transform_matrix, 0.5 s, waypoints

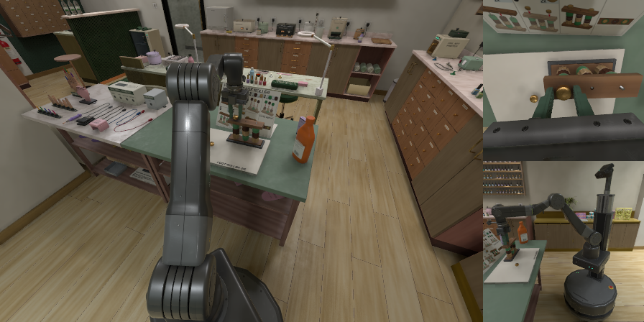R 583 -430 153, -1 0 -100, -75 -66 0, 33. Base. Head -32 43. Camera -98 -45 594, 62 -38 -68, -52 -85 0
matrix: 0.661 -0.750 -0.005 0.583 -0.750 -0.661 0.002 -0.430 -0.005 0.002 -1.000 0.153; gripper: 0.033
base: 0.000 0.000 0.000
head: -0.550 0.750

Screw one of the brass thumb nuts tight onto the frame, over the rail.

matrix: 0.732 -0.681 -0.001 0.583 -0.681 -0.732 0.002 -0.430 -0.002 0.000 -1.000 0.153; gripper: 0.019
head: -0.548 0.751
